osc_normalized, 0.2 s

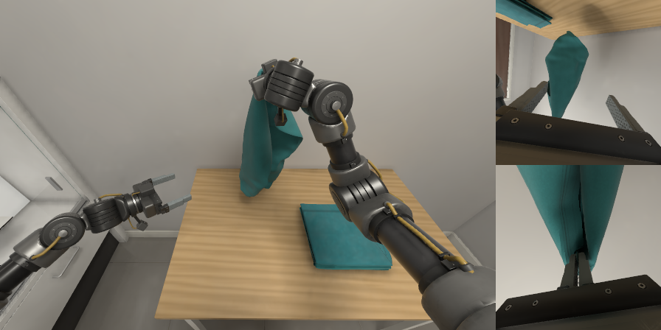R 702 -53 593, 96 11 -24, -18 93 -33, 4. L 562 227 296, 63 -75 -17, 77 64 0, 110. Base. Head 0 42. Camera 134 0 778, 74 0 -67, 0 -100 0

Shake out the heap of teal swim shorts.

[-0.019, -0.008, -0.010, -0.192, -0.045, 0.115, 1.00, 0.000, 0.000, 0.000, 0.000, 0.000, 0.000, -1.00, 0.000, 0.000, 0.000, 0.000, 0.000]
